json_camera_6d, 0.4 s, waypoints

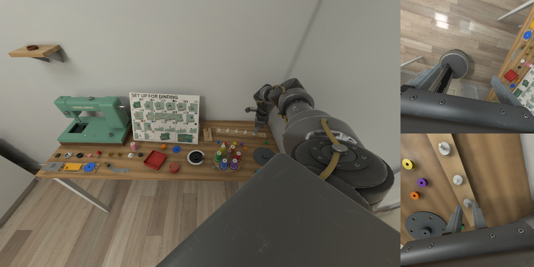R 357 -21 960, 0 68 73, 28 -70 66, 22. L -425 180 194, 0 68 73, -1 -73 68, 110. Base. Camera 746, 0 -68 -73
{"right": {"position": [0.357, -0.021, 0.960], "rotation": [-0.961, -0.204, 0.187, 0.277, -0.700, 0.659], "gripper": 0.022}, "left": {"position": [-0.425, 0.180, 0.194], "rotation": [-1.000, 0.008, -0.008, -0.011, -0.733, 0.681], "gripper": 0.110}, "base": [0.000, 0.000, 0.000]}

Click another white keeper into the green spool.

{"right": {"position": [0.357, -0.010, 0.974], "rotation": [-0.961, -0.204, 0.188, 0.277, -0.701, 0.657], "gripper": 0.022}, "left": {"position": [-0.425, 0.180, 0.194], "rotation": [-1.000, 0.008, -0.008, -0.011, -0.732, 0.681], "gripper": 0.110}, "base": [0.000, 0.000, 0.000]}
